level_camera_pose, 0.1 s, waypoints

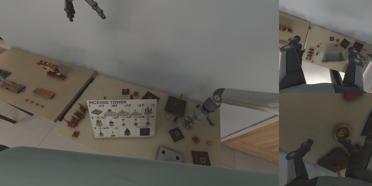R 411 797 320, 0 100 1, -91 0 -42, 70, tips 0 -45 145, 23 102 129, 0 42 146, -23 102 129. L -244 229 598, 3 94 34, 100 0 -10, 126, tips 0 76 145, 23 -74 147, 0 -74 147, -23 -74 147. Base. Camera 848, 0 82 57, 100 0 0
R603699330500600501409500458070t500500500i500500500m500500500r500500500 L439557399503594534600500490126t500500500i500500500m500500500r500500500 B500500500

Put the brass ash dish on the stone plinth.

R599697328500600500422500438070
